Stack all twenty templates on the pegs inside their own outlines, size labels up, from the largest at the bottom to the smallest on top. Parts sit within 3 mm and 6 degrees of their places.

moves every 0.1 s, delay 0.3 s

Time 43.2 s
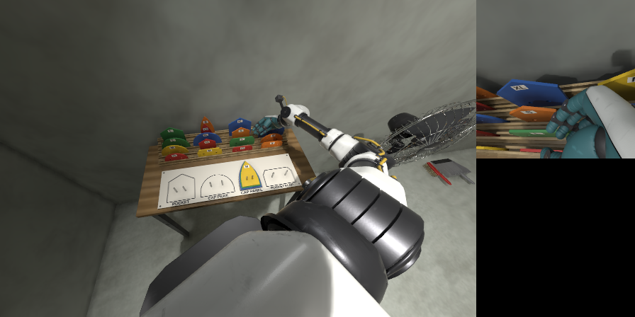C555 R522642400424560475495533594018t515530624i521563625m504563625r488563622l472566609e586592311 E463555

R491497521521498497500
R489506511518498497500
R485517503513499498500
R484522498508499499500
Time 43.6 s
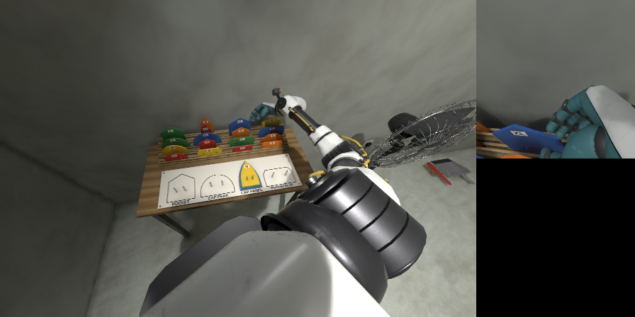C555 R520638413427568491492505600018t515530624i521563625m504563625r488563622l472566609e577597315 E463555

R485521497
R488517497
R490513497
R494509497
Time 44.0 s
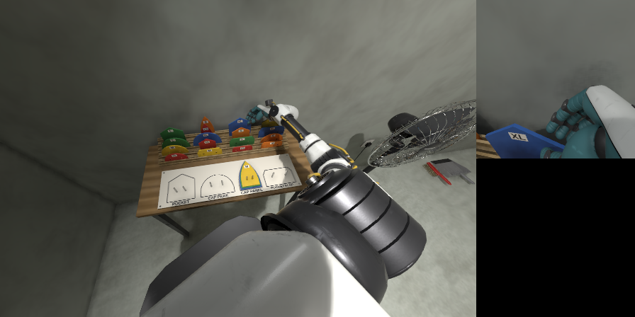C555 R514646415429570498490492599018t515530624i521563625m504563625r488563622l472566609e570604313 E463555

hold
hold
hold
hold
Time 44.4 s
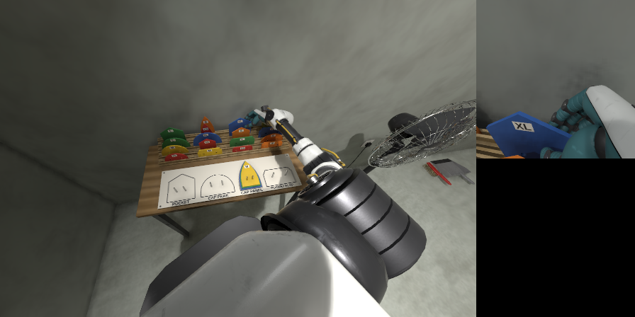C555 R512651414429570498490492599018t515530624i521563625m504563625r488563622l472566609e567606313 E463555

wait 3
Rt500504500i500495500m500495500r500495500l500495500
hold
Rt500504500i500495500m500495500r500495500l500495500
Rt500504500i500495500m500495500r500495500l500495500
Rt500504500i500495500m500495500r500495500l500495500
Rt500504500i500495500m500495500r500495500l500495500
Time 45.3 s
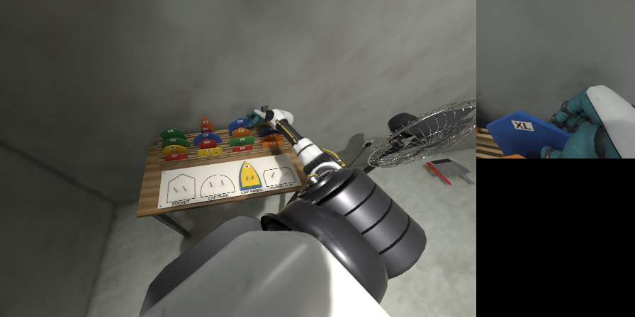C555 R512651414429570498490493599010t515533624i521559625m504559625r488559622l472562609e567606313 E463555

Rt500504500i500495500m500495500r500495500l500495500
Rt501508497i500496498m500498499r500495500l500495500
Rt503525489i499488494m500495496r500496498
Rt505539478i498481489m501491494r501493497
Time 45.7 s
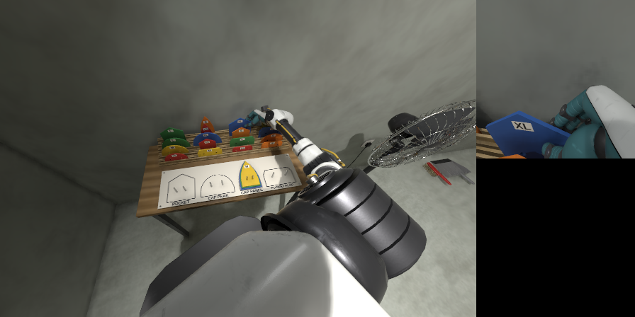C555 R512651414429570498490493599003t515536625i521554626m504554626r488554622l472556609e567606313 E463555

R499493498503498500500t506540476i498479489m501489494r501492496
R500483498508493500500t506539477i498478489l501498500
R498470499509491500500i497477488m500488494
R493458501
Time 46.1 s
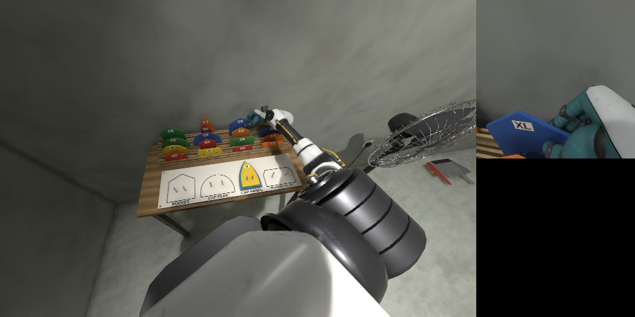C555 R512651414429570498490492599000t515539624i521553625m504553625r487553622l472552609e567606313 E463555

R486451502499499500500i498475487r501496498
R479446502495502499500
R474446498492502499500
R470450492490502498500
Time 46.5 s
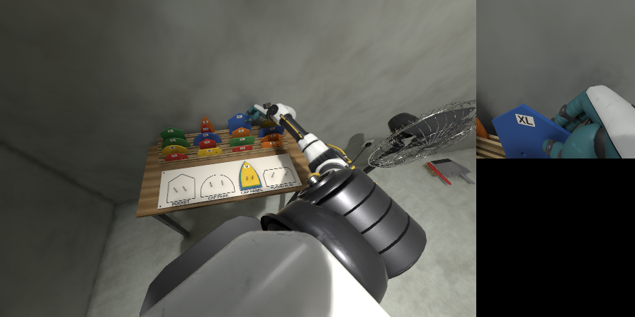C555 R510639415429570498481484597000t517540623i522554626m504552624r487549621l473550609e571602315 E463555

R466457483487501498500
R464468474485500498500t503538477m501491495
R464480465483500498500
R464490458481500497500
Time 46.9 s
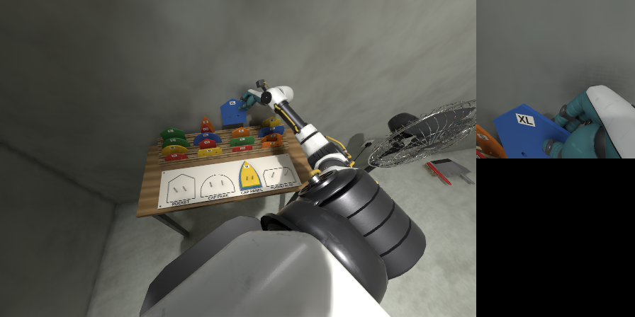C555 R502621414430571493483493598000t517540623i521554626m504552624r487549621l473550609e569600318 E463555

R464499455480499497500
R465506455480498497500
R465512455480498498500
R465516456480499498500
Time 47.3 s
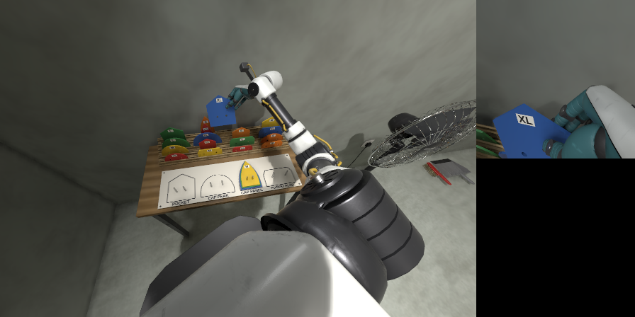C555 R486612398433570475485520597000t517540623i521554626m504552624r487549621l473550609e557605319 E463555

R465520457480499497500
R466522459480498497500t502537478i498474486r501497499
R466526460480498497500
R467528462481499497500
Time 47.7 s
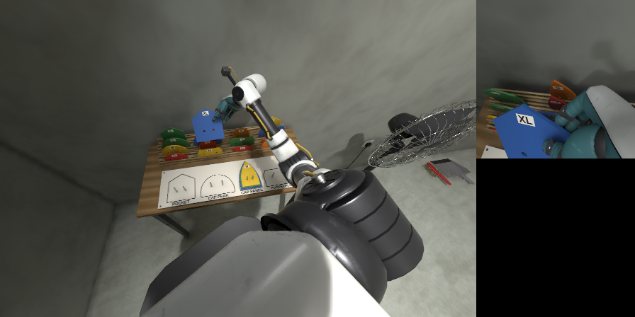C555 R472618380435562456485546587000t517540623i521554626m504552624r487549621l473550609e543613315 E463555

R467531464481499497500
R468533465482499497500
R469536466482499497500
R470539467483500497500
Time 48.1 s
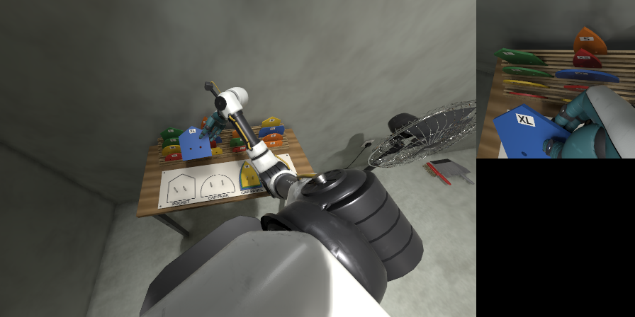C555 R460627366438552441486567573000t516540623i521554626m504552624r488549621l473550609e531618310 E463555

R472540470485500498500
R475540473487500498500
R480537477489500498500
R486531483492500499500
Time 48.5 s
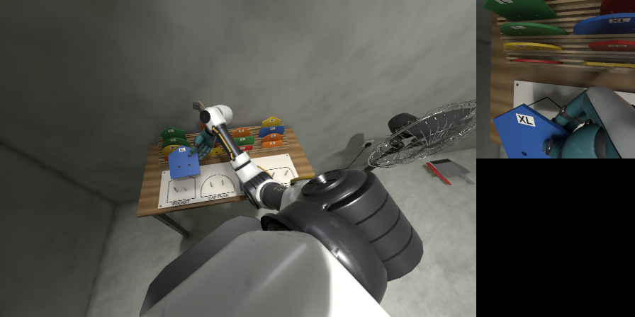C555 R447643351441536428488585552000t516540623i521554626m504552624r488549621l473550609e515621301 E463555

R491524489495500499500
R496519495
R498511498
R500505499t501537478
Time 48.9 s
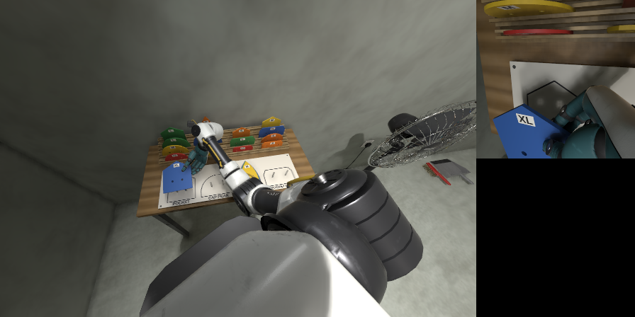C555 R440656343441526423490591539000t516540623i521554626m504552624r488549621l473550609e511621298 E463555

hold
hold
hold
R500502498502502502500
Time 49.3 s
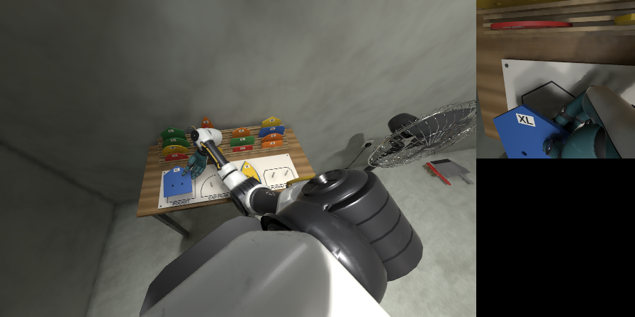C555 R439662342442525423490592538000t516540623i521554626m504552624r488549621l473550609e509620298 E463555

R501505497503504504500
R501507497502504504500
R501505498
R500506498
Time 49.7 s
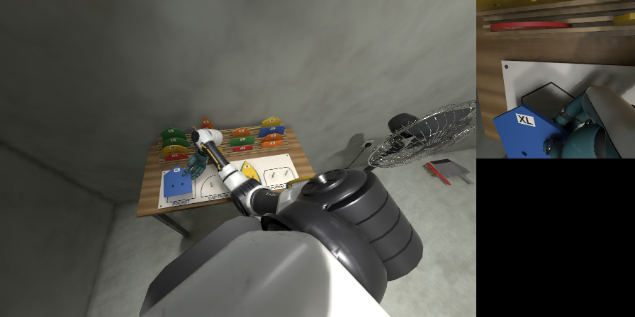C555 R439664342439525425489591540000t516540623i521554626m504552624r488549621l473550609e511622296 E463555

R500507499
R499507499502500500500t500537478i498473485
R500505498504500501500
R500505497505500501500
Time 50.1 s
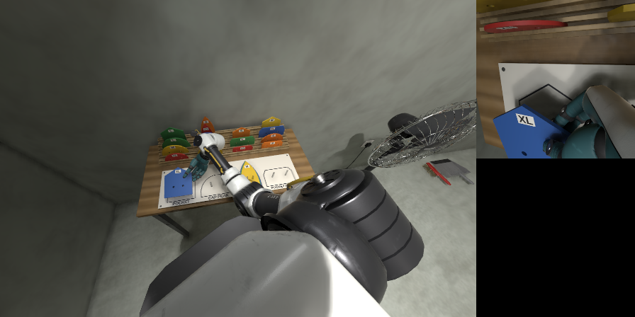C555 R439667342437525426488591541000t516540623i521554626m504552624r488549621l473550609e512623296 E463555

R501505498505500501500
R500506498505500501500
R500505498505500501500
hold
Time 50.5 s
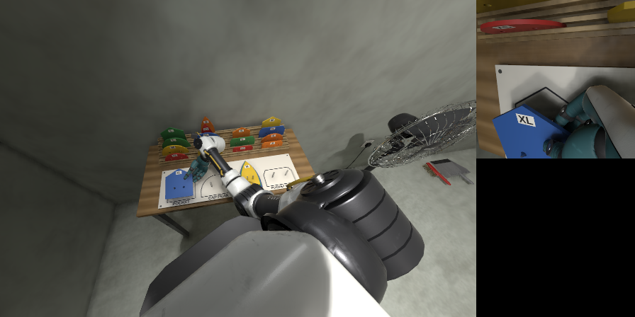C555 R439669342437528427487588545000t516540623i521554626m504552624r488550621l473550609e512623294 E463555

R500500498
hold
hold
hold
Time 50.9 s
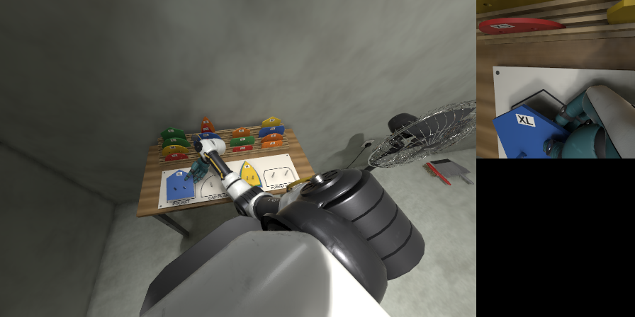C555 R439672342437531429486586550000t516540623i521554626m504552624r488550621l473550609e513624292 E463555

Rt499520492i499486494m500495498r500498499
Rt501500500i500499500m500499500r500499500
Rt500498500i500502500m500502500r500502500l500502500
Rt500496500i500504500m500504500r500505500l500505500
Rt499492500i500509500m500511500r500513501l500512500
Rt498492500i500509499r500511500l499512500
Rt499495501r500506500l500507500
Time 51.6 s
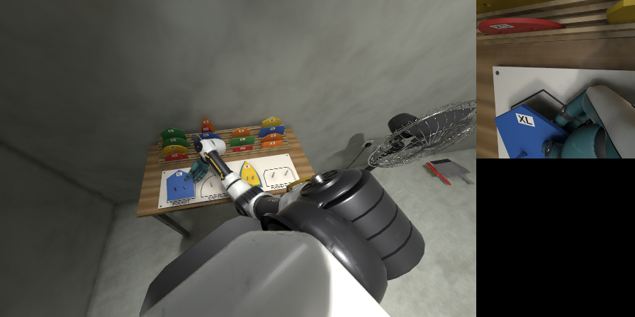C555 R439672342437531429486586550002t517537624i521556626m504553625r488550621l473551609e513624292 E463555

Ri500503499m500504501r500508500l500506500
R501500509i500501499m500503501r499509501
R504500526500500500500i500499500m500503501r499510501
R508497534502501501500r499511501
